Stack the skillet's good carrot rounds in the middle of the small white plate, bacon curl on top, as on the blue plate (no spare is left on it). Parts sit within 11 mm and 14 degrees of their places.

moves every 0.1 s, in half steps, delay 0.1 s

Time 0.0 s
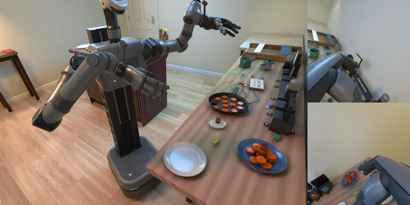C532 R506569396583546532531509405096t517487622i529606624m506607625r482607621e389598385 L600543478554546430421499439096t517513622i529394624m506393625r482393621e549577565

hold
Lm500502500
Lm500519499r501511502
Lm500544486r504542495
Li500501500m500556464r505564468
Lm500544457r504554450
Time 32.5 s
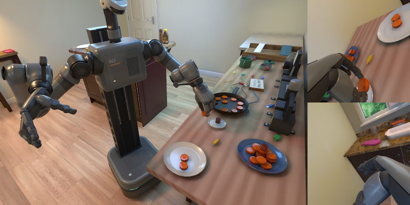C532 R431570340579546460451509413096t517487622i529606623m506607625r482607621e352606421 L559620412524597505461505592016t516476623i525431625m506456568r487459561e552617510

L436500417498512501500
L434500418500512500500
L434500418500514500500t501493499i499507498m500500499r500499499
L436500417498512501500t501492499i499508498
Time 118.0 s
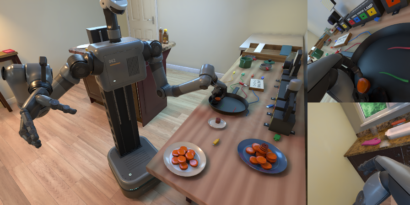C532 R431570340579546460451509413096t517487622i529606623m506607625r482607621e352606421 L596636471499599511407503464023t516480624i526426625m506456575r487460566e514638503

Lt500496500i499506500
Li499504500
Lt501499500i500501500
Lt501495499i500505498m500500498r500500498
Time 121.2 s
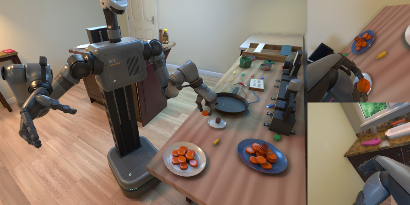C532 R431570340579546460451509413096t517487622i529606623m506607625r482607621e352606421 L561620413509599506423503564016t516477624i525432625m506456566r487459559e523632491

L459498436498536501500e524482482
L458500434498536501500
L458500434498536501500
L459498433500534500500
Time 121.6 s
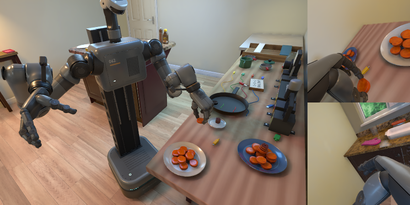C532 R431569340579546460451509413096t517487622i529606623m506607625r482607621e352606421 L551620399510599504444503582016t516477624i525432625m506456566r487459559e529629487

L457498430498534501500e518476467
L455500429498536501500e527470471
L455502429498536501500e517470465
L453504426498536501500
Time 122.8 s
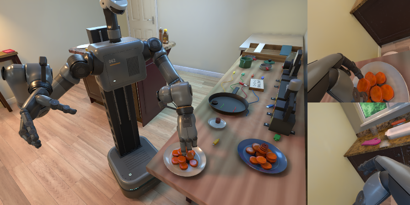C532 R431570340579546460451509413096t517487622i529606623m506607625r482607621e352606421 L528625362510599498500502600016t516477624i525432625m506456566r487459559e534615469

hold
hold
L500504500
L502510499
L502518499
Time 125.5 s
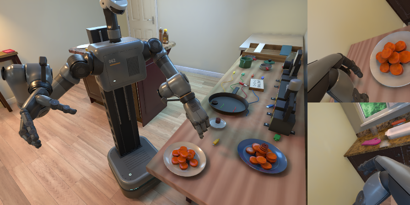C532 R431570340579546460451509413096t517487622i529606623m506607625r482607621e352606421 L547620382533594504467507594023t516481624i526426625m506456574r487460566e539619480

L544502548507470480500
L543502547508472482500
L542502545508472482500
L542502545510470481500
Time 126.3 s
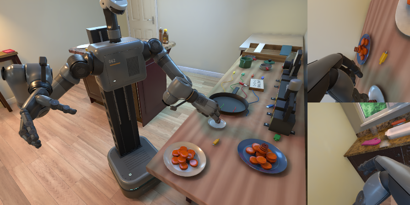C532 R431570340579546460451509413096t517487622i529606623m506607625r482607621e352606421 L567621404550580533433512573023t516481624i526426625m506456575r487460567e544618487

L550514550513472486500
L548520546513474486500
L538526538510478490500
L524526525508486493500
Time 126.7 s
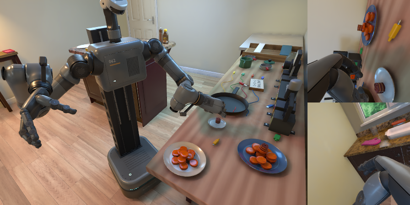C532 R431570340579546460451509413096t517487622i529606623m506607625r482607621e352606421 L577624415549571551420514558023t516481624i526426625m506456575r487460567e547617490

L511520512
L504510502502498499500
L500504500
hold
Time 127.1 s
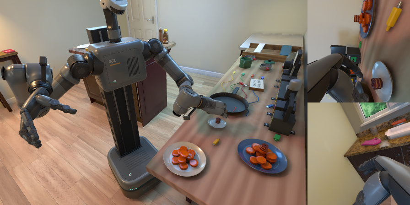C532 R431570340579546460451509413096t517487622i529606623m506607625r482607621e352606421 L579628418548568555417514555023t516481624i526426625m506456575r487460567e547618491

hold
L499506498
L499514498
L501526497
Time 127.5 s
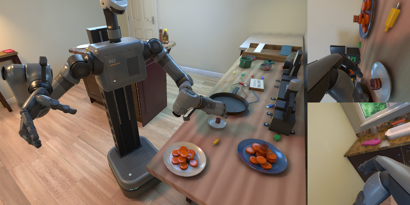C532 R431570340579546460451509413096t517487622i529606623m506607625r482607621e352606421 L579629418548568555418513555023t516481624i526426625m506456575r487460567e547618491

L502532499
L500526500
L500518500
hold
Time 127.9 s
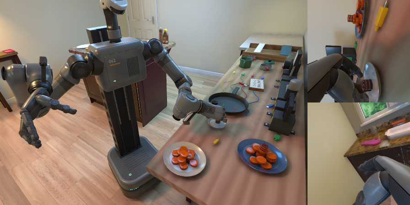C532 R431570340579546460451509413096t517487622i529606623m506607625r482607621e352606421 L579634417548568555418513555023t516481624i526426625m506456575r487460567e546620492

hold
hold
Lt500494500i499506500
hold
Li499507500
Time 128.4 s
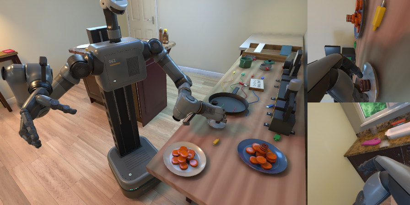C532 R431570340579546460451509413096t517487622i529606623m506607625r482607621e352606421 L579635418548568555418513555019t517478624i526429625m506456575r487460567e545620492

Lt500495500i499507500
Lt500496500i499507500
Lt500496500i499507500
Lt501498499i500504498
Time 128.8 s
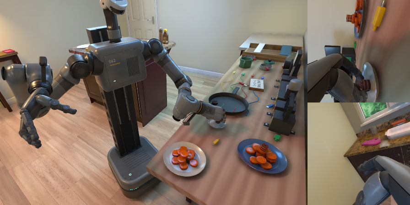C532 R431570340579546460451509413096t517487622i529606623m506607625r482607621e352606421 L579635418548568555418513555012t516474624i525435626m506456575r487460567e545620492

Lt501494498i499507497m500500498r500500498
Lt501493498m500500497r500500497
Lt501491498i499507498
Lm500500497r500500497
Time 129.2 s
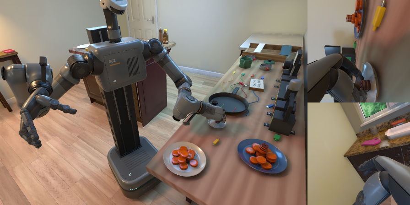C532 R431570340579546460451509413096t517487622i529606623m506607625r482607621e352606421 L579635418548568555418513555010t516474623i525437625m506456572r487460564e545620492

Lm500500497r500500497
hold
L500494500t501493499i499508498m500500497r500500497
L500484500
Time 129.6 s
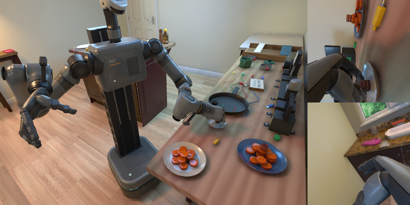C532 R431570340579546460451509413096t517487622i529606623m506607625r482607621e352606421 L579635418548568555418513555010t516473623i525437625m506456569r487460561e545620492

L493466495500504500500t502494499m500500497r500499498
L483448487500512500500
L469442470500520500500
L452450454500530500500m500499499r500499499e507484475
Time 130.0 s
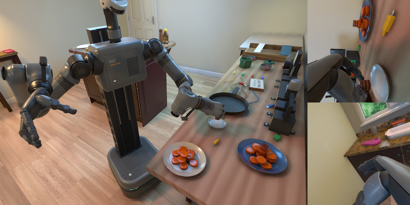C532 R431570340579546460451509413096t517487622i529606623m506607625r482607621e352606421 L577626415551568552421514560010t516473623i525437625m506456566r487459559e546619491

L442464443500534500500e502486476
L440476444500536500500
L440484444500536500500
L444490447500536500500
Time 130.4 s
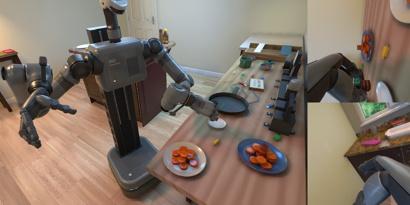C532 R431570340579546460451509413096t517487622i529606623m506607625r482607621e352606421 L565619403563568537439513578010t516473623i525437625m506455565r487458558e546616485

L445492449498536501500
L445494449498536501500
L447492448500536500500
L447494448500538500500e501490486
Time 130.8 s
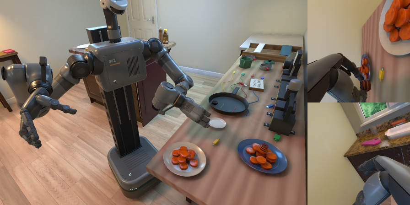C532 R431570340579546460451509413096t517487622i529606623m506607625r482607621e352606421 L553617390571568519463514592010t516473623i525437625m506455565r487458558e545615481

L445496449498538501500e501490486
L444496447498536501500e497490483
L443498445500536500500
L441500442500536500500
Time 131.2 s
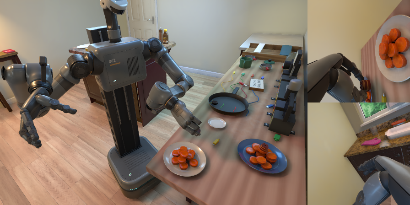C532 R431569340579546460451509413096t517487622i529606623m506607625r482607621e352606421 L541616377574568498490514599010t516473623i525437625m506455565r487458558e544613477

L444504442501534502500
L449510448499530503500
L465516463498522501500
L479516480498512501500
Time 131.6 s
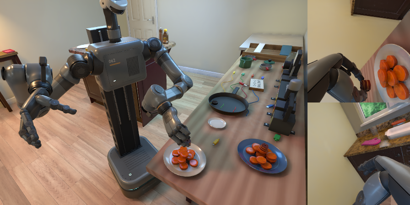C532 R431570340579546460451509413096t517487622i529606623m506607625r482607621e352606421 L529618365571568482513513598010t516473623i525437625m506455565r487458558e542611472

L491514492500506500500
hold
hold
hold
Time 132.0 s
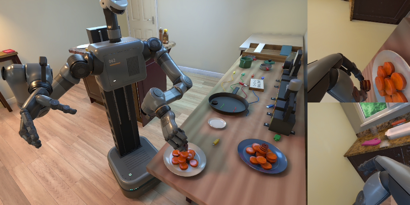C532 R431570340579546460451509413096t517487622i529606623m506607625r482607621e352606421 L527620363570568479517513598010t516473623i525437625m506455565r487458558e541612472

hold
L502504499
L501510497
L499520498
L498524501
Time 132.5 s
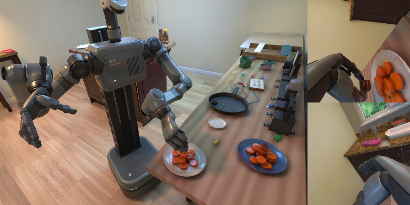C532 R431570340579546460451509413096t517487622i529606623m506607625r482607621e352606421 L527622362570568479517513598010t516473623i525437625m506455565r487458558e541612472

L498520501
L500514500
hold
hold
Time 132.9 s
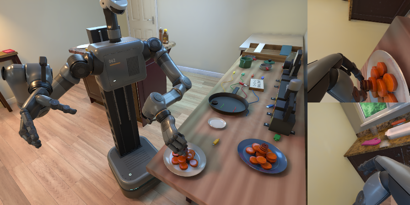C532 R431570340579546460451509413096t517487622i529606623m506607625r482607621e352606421 L527626362570568479517513598010t516473623i525437625m506455565r487458558e540613473

hold
Lt501497499i500503499
L500498500t501500500i500501500
L500496500t500501500i500499500
L500496500t500501500i500498500
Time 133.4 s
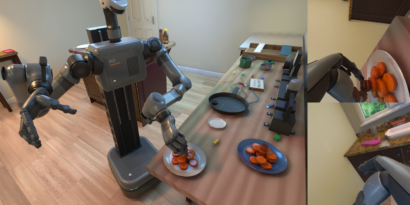C532 R431570340579546460451509413096t517487622i529606623m506607625r482607621e352606421 L527626362570568479517513598012t517474623i525437625m506455565r487458558e540613473

L500490500t500502500i500498500
L499478503t500503500i500497500
L497458511t500508500i501491500m500501503r500501503e510488494
L497440523t500513500i501486500m500500505r500501505e516484495
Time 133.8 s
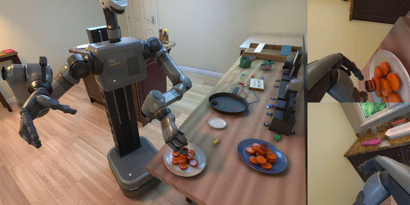C532 R431570340579546460451509413096t517487622i529606623m506607625r482607621e352606421 L527622363570568479517513598016t517477624i525434625m506455565r487458558e540613472

L494434545t500513500i501485500m500501507r500501506
L487438565t500508500m500500506r500501505
L487452570r500500504
L489466562m500500502r500500502
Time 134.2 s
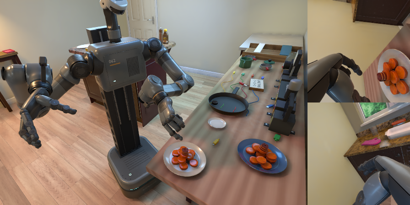C532 R431570340579546460451509413096t517487622i529606623m506607625r482607621e352606421 L525608374570568478517514597036t516490624i527418625m506456573r487460565e544611474

L493480543r500500501
L496490525m500500501
L497496511
L499500503
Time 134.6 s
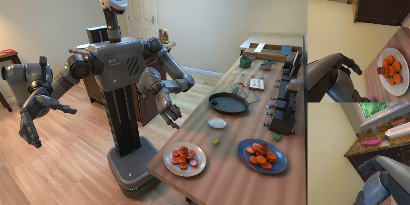C532 R431570340579546460451509413096t517487622i529606623m506607625r482607621e352606421 L523605382570568478517513598037t516490624i527418625m506456574r487460566e545612478

L500500500
hold
hold
hold
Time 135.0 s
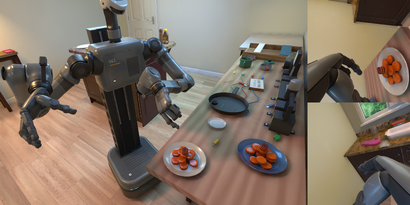C532 R431570340579546460451509413096t517487622i529606623m506607625r482607621e352606421 L523605382570568479517513598037t516490624i527418625m506456575r487460566e545612478

hold
hold
hold
hold
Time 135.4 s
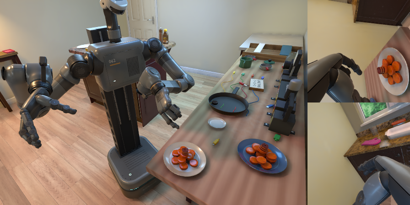C532 R431570340579546460451509413096t517487622i529606623m506607625r482607621e352606421 L523605382570568479517513598037t516490624i527418625m506456575r487460566e545612477

done
